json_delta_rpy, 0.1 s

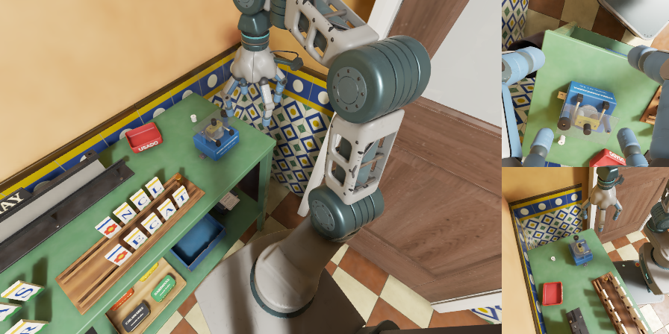R 436 -151 215, -1 0 -100, 13 99 0, 117, tips 0 -67 158, 69 0 158, 0 69 158, -69 0 158. Base. Camera 3 125 636, 50 -31 -81, -52 -85 0

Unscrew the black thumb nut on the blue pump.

{"arm": {"position": {"x": 14.9, "y": 9.4, "z": -0.7}, "rotation": {"roll": -0.4, "pitch": 0.1, "yaw": -0.6}, "grip": 0.64, "thumb": {"thumb_x": 0.0, "thumb_y": -3.5, "thumb_z": 0.1}, "index": {"index_x": -2.0, "index_y": 0.0, "index_z": 0.1}, "middle": {"middle_x": 0.0, "middle_y": -2.0, "middle_z": 0.1}, "ring": {"ring_x": 2.0, "ring_y": 0.0, "ring_z": 0.1}}}
